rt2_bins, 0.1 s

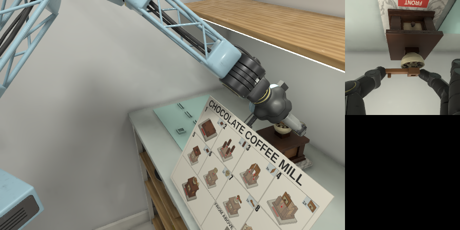R 724 -557 968, 59 -35 -73, 58 81 7, 68, tips 0 -47 176, 30 108 171, 0 44 178, -30 95 176. Base. Camera -17 -640 1438, 71 47 -52, 51 -85 -8

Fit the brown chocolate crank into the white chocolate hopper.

0 128 127 126 128 128 128 166 128 128 128 128 128 128 128 128 128 128 128 128 128 128 128
